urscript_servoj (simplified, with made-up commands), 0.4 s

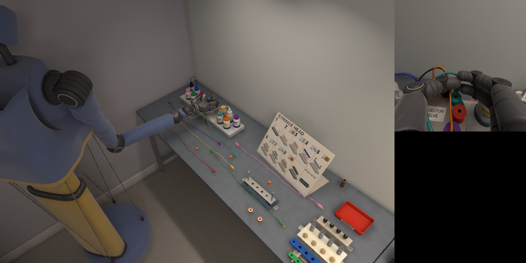R joints 14 -8 48 91 -5 -17 70, 787 -720 143, 76 -62 -19, -62 -78 8, 0, tips 0 -10 159, 15 3 160, -15 10 162. Torso joints 926. Base. Camera -764 -1083 1402, 67 24 -70, 23 -97 -10
servoj([0.2361, -0.1462, 0.8438, 1.5957, -0.0798, -0.2966, 1.2228])
rq_move(255)
set_thumb([0.000, -0.010, 0.159])
set_index([0.015, 0.003, 0.160])
set_middle([-0.015, 0.010, 0.162])
set_torso([0.926])
set_base([0.000, 0.000, 0.0000])

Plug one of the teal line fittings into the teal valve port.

servoj([0.2352, -0.1409, 0.8469, 1.5637, -0.0818, -0.2749, 1.2235])
set_thumb([0.000, 0.010, 0.143])
set_index([0.015, -0.014, 0.148])
set_middle([-0.015, -0.010, 0.149])
